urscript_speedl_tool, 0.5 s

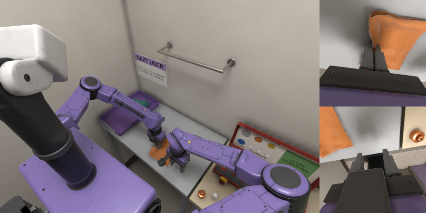R 34 736 381, 0 100 0, 74 0 -67, 47. L -61 808 549, 6 100 -4, 81 -7 -58, 7. Base. Camera 1638, -5 68 73, 100 7 0

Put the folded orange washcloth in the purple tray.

speedl(in_tool([0.000, 0.000, 0.000, 0.00, 0.00, 0.00]), a=5) # right
rq_move(127) # right
speedl(in_tool([0.037, -0.057, -0.216, 0.15, 0.00, -0.57]), a=5) # left
rq_move(244) # left
set_base([0.000, 0.000, 0.000])
